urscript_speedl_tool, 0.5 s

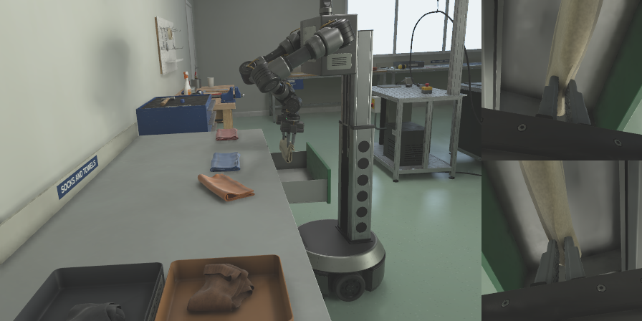R 218 488 2139, -11 99 -8, -99 -11 -3, 9. L 224 487 1962, -10 99 7, 99 10 3, 11. Base. Camera 1321, -1 27 96, 100 5 0

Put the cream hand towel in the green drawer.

speedl(in_tool([-0.005, 0.006, 0.088, -0.14, -0.02, -0.02]), a=5) # right
rq_move(243) # right
speedl(in_tool([-0.006, -0.006, 0.088, 0.13, -0.02, 0.01]), a=5) # left
rq_move(242) # left
set_base([0.000, 0.000, 0.000])
